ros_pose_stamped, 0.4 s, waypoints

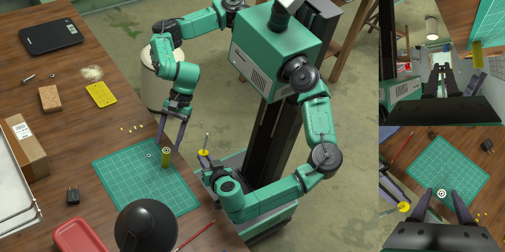R 498 100 114, 39 27 -88, 57 -82 0, 49. L 402 169 72, -24 -88 -42, 97 -26 0, 14. Camera 991 853 1236, -40 -53 -75, -85 52 9
right_pose: {position: {x: 0.4975, y: 0.1003, z: 0.1143}, orientation: {x: -0.925, y: -0.291, z: -0.234, w: 0.072}}
right_gripper: {position: 0.0495}
left_pose: {position: {x: 0.4020, y: 0.1686, z: 0.0716}, orientation: {x: 0.668, y: 0.513, z: -0.429, w: 0.328}}
left_gripper: {position: 0.0138}

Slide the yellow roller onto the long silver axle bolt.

right_pose: {position: {x: 0.4974, y: 0.0993, z: 0.0784}, orientation: {x: -0.925, y: -0.291, z: -0.235, w: 0.073}}
right_gripper: {position: 0.0435}
left_pose: {position: {x: 0.4022, y: 0.1686, z: 0.0716}, orientation: {x: 0.667, y: 0.513, z: -0.429, w: 0.328}}
left_gripper: {position: 0.0000}
